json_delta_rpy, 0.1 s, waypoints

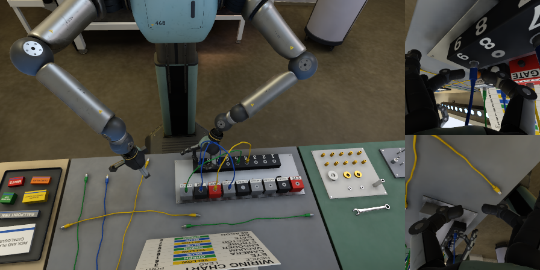R 502 -166 119, -8 15 -99, -87 -50 -1, 28, tips 0 -23 129, 23 102 129, 0 22 131, -23 101 131. L 468 73 56, 36 -43 -83, 75 67 -2, 25, tips 0 23 129, 23 -87 140, 0 -19 131, -23 -87 140. Base. Camera 979 -16 1049, -55 10 -83, 10 99 5

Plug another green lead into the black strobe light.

{"right": {"position": {"x": -0.1, "y": -0.1, "z": 0.5}, "rotation": {"roll": 0.4, "pitch": 0.2, "yaw": -0.1}, "thumb": {"thumb_x": 0.0, "thumb_y": -0.3, "thumb_z": 0.1}, "index": {"index_x": 0.0, "index_y": -1.3, "index_z": 1.3}, "middle": {"middle_x": 0.0, "middle_y": 0.0, "middle_z": 0.3}, "ring": {"ring_x": 0.0, "ring_y": 1.2, "ring_z": -1.0}}, "left": {"position": {"x": 0.0, "y": -0.1, "z": -0.3}, "rotation": {"roll": 0.5, "pitch": -0.2, "yaw": 0.0}, "grip": 0.20, "thumb": {"thumb_x": 0.0, "thumb_y": -0.9, "thumb_z": -0.3}, "index": {"index_x": 0.0, "index_y": -14.0, "index_z": -10.0}, "middle": {"middle_x": 0.0, "middle_y": -2.0, "middle_z": -0.4}, "ring": {"ring_x": 0.0, "ring_y": -12.2, "ring_z": -8.4}}, "base": {"forward": -0.4, "left": 0.3, "turn_left": 0.0}}
